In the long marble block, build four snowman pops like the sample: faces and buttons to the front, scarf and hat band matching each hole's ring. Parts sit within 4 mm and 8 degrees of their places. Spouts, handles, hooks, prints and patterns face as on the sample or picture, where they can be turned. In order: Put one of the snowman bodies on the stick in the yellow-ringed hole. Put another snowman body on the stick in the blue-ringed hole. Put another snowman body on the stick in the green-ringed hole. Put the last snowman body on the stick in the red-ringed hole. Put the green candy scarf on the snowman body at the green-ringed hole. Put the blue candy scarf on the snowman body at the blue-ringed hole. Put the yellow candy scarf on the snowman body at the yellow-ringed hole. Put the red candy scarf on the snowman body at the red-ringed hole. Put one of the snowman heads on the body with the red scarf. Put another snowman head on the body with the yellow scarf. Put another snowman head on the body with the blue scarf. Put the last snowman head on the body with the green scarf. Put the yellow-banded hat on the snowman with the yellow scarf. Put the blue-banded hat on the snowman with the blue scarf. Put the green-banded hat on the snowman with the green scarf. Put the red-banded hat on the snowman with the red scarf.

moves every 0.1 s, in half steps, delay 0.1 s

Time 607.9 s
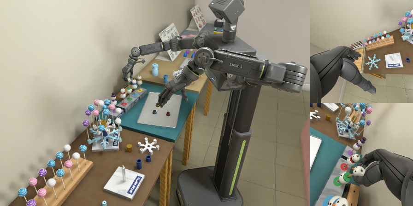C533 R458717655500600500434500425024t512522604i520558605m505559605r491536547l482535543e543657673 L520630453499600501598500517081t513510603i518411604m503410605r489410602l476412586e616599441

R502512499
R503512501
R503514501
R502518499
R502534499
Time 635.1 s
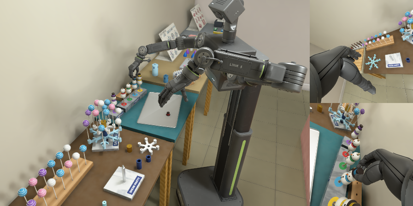C533 R467720671500600499422500437013t512527604i520552605m505553605r491535547l482535543e554656680 L520630453499600501598500517081t513510603i518411604m503410605r489410602l476412586e615599441

R503510501
hold
hold
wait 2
R501498502
hold
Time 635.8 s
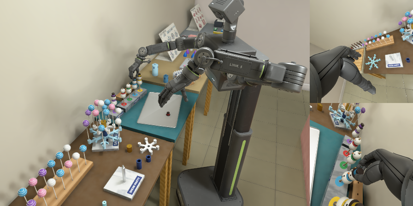C533 R467721671500600499422500437013t512527604i520552605m505553605r491535547l482535543e554657679 L520630453499600501598500517081t513510603i518411604m503410605r489410602l476412586e615599441

R501498502
hold
hold
Rt500505499i500498500m500498500
Rt501500500i500499500m500499500
Rt500499500i500501500m500501500
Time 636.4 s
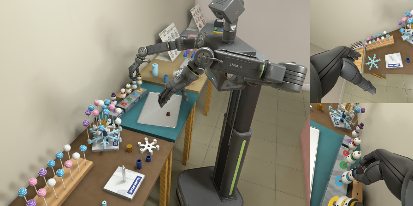C533 R467721671500600499422500437015t513526604i520552605m505554605r491535547l482535543e554657679 L520630453499600501598500517081t513510603i518411604m503410605r489410602l476412586e615599441

Rt500498500i500502500m500501500
Rt500498500i500503500m500502500
Rt500498500i500503500m500503500
Rt500494500i500507500m500507500r500499503l500499502
Rt500494500l500499503
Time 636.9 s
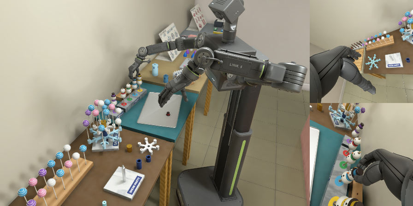C533 R467721671500600499422500437023t513522604i520557605m505558605r491535548l482535544e554657679 L520630453499600501598500517081t513510603i518411604m503410605r489410602l476412586e615599441

Rt500495500i500505500r500499506l500498504
Rl500500503
Rl501499503
Rr500500502
Rr500500502l501499502
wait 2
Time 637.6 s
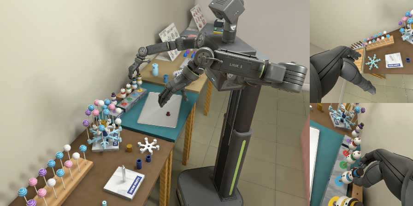C533 R467721671500600499422500437033t512517604i520562605m505562606r491534555l482533550e554657679 L520630453499600501598500517081t513510603i518411604m503410605r489410602l476412586e615599441

R506478499500498500500
R513456499500492500500
R536436503500482500500
R561432503500468500500
R590452505500456500500
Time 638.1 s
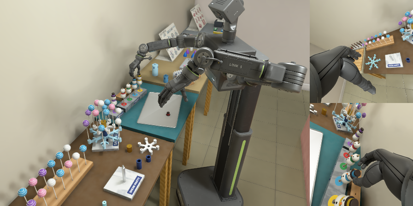C533 R472713672500600500428500430033t512517604i520562605m505562606r491534555l482533550e558650683 L519630453499600501598500517081t513510603i518411604m503410605r489410602l476412586e615599441

R610480505500446500500
R622516506499438498500
R624546505499432498500
R622570506499432498500
R618586506499436498500
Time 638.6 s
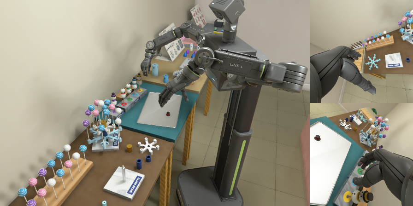C533 R496716673500600500466500406033t512517604i520562605m505562606r491534555l482533550e563634687 L520630453499600501598500517081t513510603i518411604m503410605r489410602l476412586e615599441

R614600508499452498500
R609610506500468500500
R599618505500484500500
R587620504
R564608504
